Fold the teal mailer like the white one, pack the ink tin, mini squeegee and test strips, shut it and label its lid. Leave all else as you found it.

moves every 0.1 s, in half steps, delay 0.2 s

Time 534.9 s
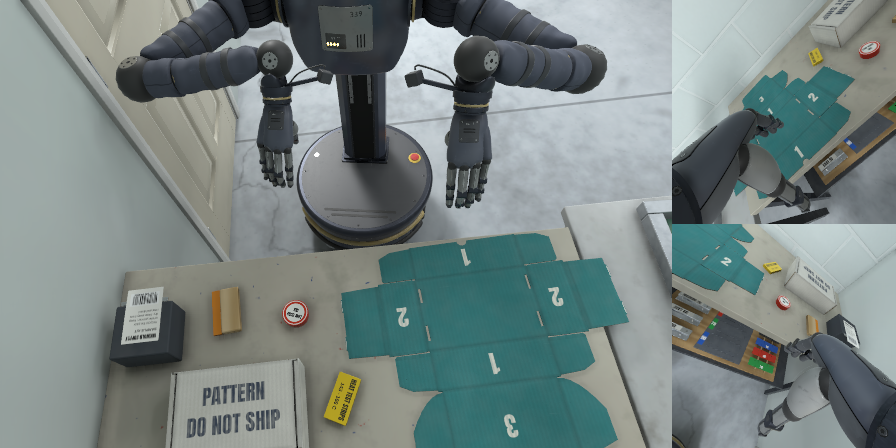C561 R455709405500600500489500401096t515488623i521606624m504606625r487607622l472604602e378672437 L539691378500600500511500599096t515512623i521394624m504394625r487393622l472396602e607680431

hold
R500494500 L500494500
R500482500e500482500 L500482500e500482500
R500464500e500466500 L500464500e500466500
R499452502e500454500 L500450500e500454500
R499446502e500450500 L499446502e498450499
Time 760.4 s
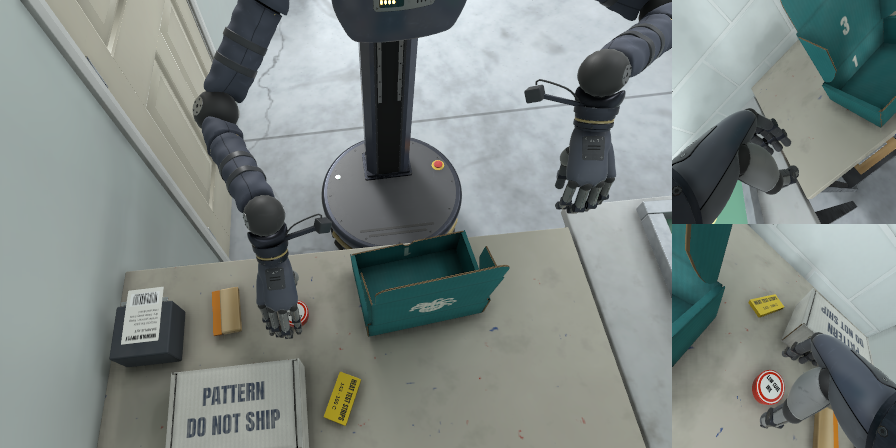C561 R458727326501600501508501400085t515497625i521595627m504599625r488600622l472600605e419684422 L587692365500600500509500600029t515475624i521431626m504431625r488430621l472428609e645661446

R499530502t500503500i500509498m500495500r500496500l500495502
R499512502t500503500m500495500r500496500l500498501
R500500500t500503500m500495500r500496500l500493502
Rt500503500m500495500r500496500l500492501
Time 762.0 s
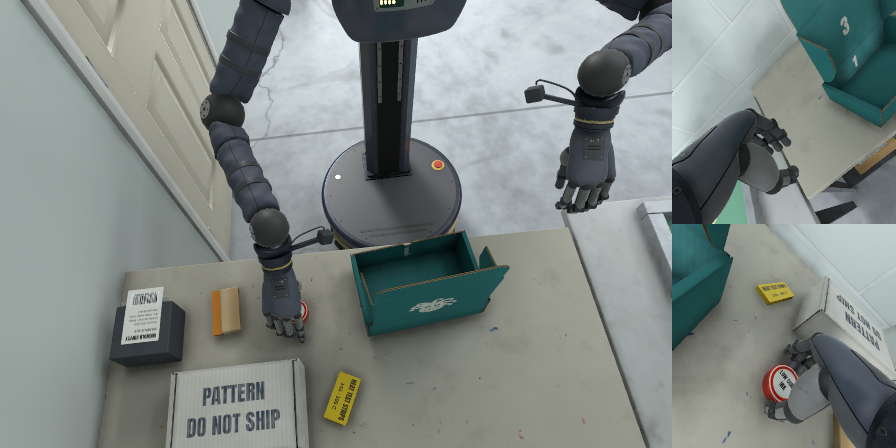C561 R457736326501600501508500400064t515510625i521602625m504576626r488578622l472571609e420686422 L587692365500600500509500600029t515475624i521431626m504431625r488430621l472428609e645661446

R500496500t500511500i500496501m500497499
R500472500t500509500m500496499
R500444500t500509500i500497501m500492499r500498500l500498500
R500422500t499508499m500490498l500497500e481474489
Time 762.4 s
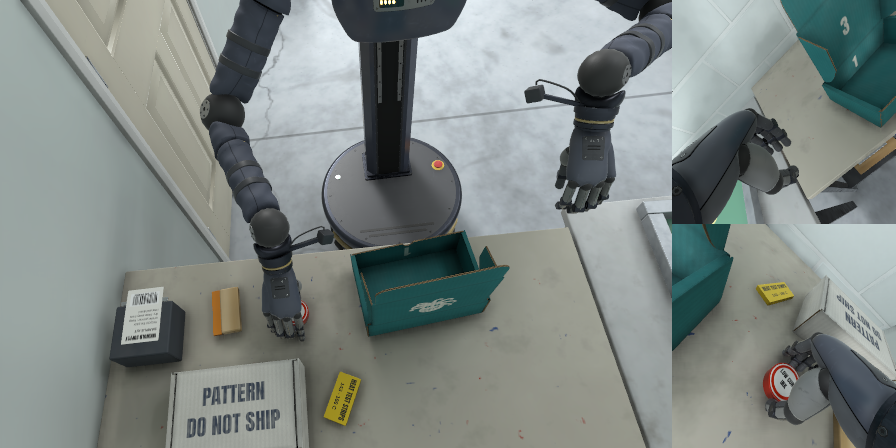C561 R458735326500600501508501400059t516514624i521597627m504579626r488585622l472587609e420686422 L587692365500600500509500600029t515475624i521431626m504431625r488430621l472428609e645661446

R501414503e480470486
R509410508
R522418517500502500500
R545440533
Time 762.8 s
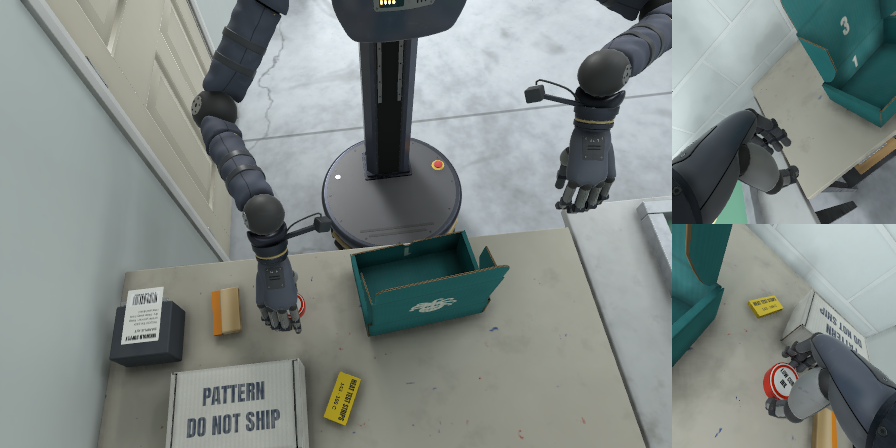C561 R457721326500600500508500400058t516514624i521595627m503578626r488583622l472584609e417682421 L587692365500600500509500600029t515475624i521431626m504431625r488430621l472428609e645661446

R567464551500502500500
R580484560500502500500
R583494559500504500500
R589498551
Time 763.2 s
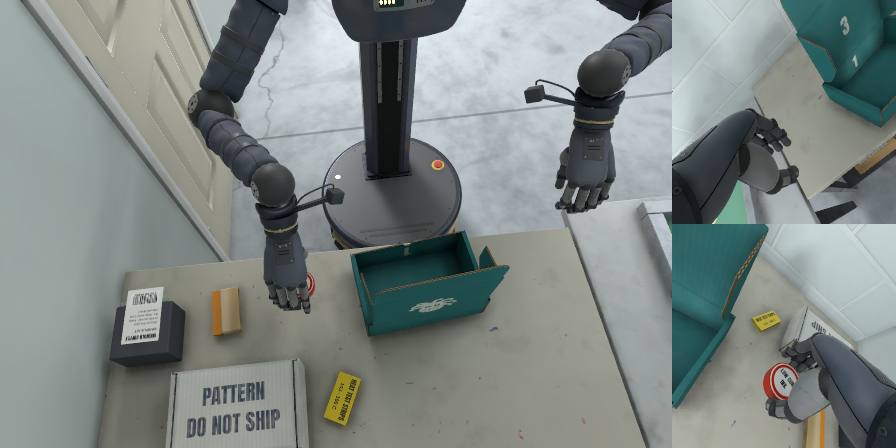C561 R466708333500600500507500400058t516514624i521595627m503578626r488583622l472584609e417681419 L587692365500600500509500600029t515475624i521431626m504431625r488430621l472428609e645661446

R594498540503504499500
R598496526
R602498514500504500500e573510465
R603500505
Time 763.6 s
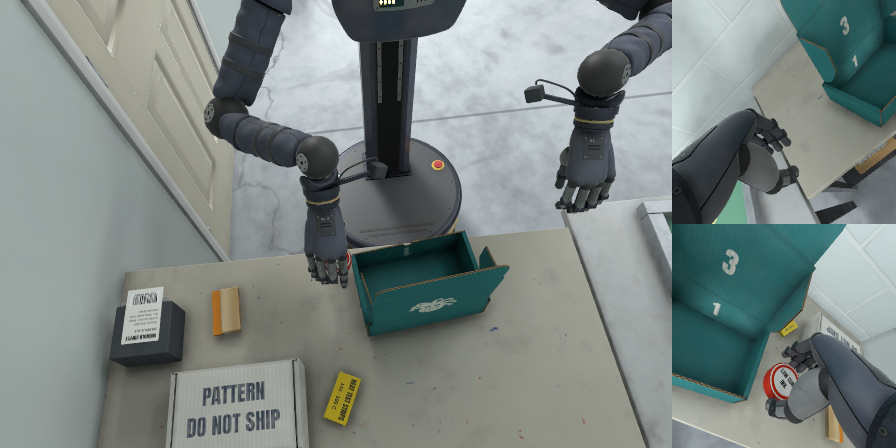C561 R487707344501600500504500400058t516513624i521595627m503578626r488583622l472584609e429687416 L587692365500600500509500600029t515475624i521431626m504431625r488430621l472428609e645661446

R597498501500502500500
R560498500
R522498500t498509499m501491498
hold
